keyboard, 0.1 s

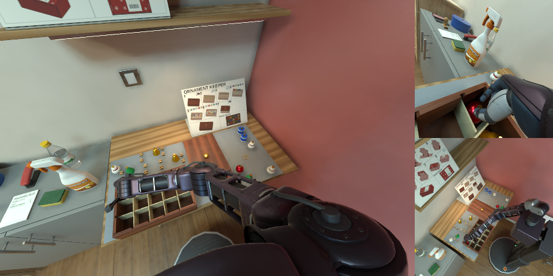R -368 631 208, -13 99 -9, -76 -4 65, 8, tips 13 25 104, 13 54 105, 6 36 62, -8 34 56, -18 33 50. Base. Head -20 50. Camera 704, 0 77 64, 100 0 0

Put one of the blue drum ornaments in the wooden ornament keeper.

> r6
